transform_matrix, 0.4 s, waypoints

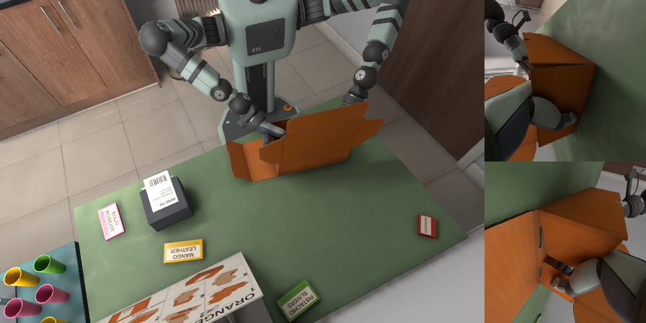R 565 -90 37, 82 -10 -57, 9 99 -5, 18, tips 12 22 104, 19 53 106, 3 52 105, -11 51 102. L 555 119 23, 58 3 -82, 1 100 4, 5, tips 12 -28 105, 17 -45 106, 4 -46 104, -11 -46 102. Base. Camera 1023 -252 821, -51 5 -86, 24 97 -9
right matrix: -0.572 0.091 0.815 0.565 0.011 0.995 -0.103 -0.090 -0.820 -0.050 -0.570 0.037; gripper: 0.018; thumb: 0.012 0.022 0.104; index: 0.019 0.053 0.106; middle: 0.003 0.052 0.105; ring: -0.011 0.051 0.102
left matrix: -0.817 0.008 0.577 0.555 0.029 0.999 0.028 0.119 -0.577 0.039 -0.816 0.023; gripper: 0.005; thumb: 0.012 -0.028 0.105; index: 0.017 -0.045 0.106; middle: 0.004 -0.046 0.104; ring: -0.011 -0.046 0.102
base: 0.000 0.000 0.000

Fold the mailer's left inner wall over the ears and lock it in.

right matrix: -0.565 0.089 0.821 0.556 0.008 0.995 -0.103 -0.089 -0.825 -0.052 -0.562 0.049; gripper: 0.029; thumb: 0.013 0.014 0.104; index: 0.017 0.059 0.106; middle: 0.003 0.058 0.105; ring: -0.010 0.059 0.102
left matrix: -0.812 0.010 0.584 0.555 0.036 0.999 0.034 0.122 -0.583 0.048 -0.811 0.005; gripper: 0.000; thumb: 0.014 -0.046 0.099; index: 0.017 -0.034 0.102; middle: 0.004 -0.043 0.104; ring: -0.010 -0.043 0.101
